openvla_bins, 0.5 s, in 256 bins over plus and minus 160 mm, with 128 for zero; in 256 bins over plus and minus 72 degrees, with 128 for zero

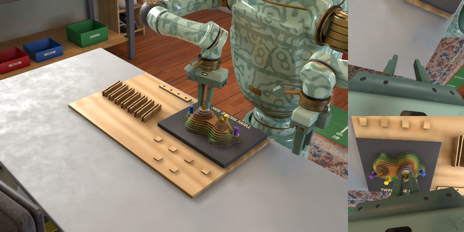R 93 -40 1202, -7 86 50, -87 -30 40, 15. L 327 74 998, -3 83 56, 66 -41 63, 44. Base. Camera 755, 3 -83 -56

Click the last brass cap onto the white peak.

128 126 127 130 129 127 69 128 128 128 128 128 128 101 128 128 128
